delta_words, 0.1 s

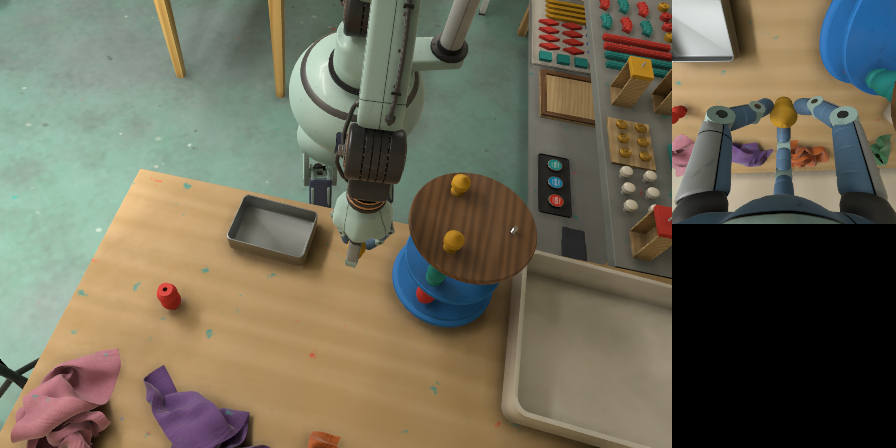R 81 752 418, 0 100 1, 70 0 -71, 27, tips 0 -22 146, 19 10 146, -18 10 146. Base. Camera 962, 5 85 52, 100 -6 0

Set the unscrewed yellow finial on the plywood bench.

R left 21 down 47 near 1 cw 21 close 15t500508497i492495496m508494496
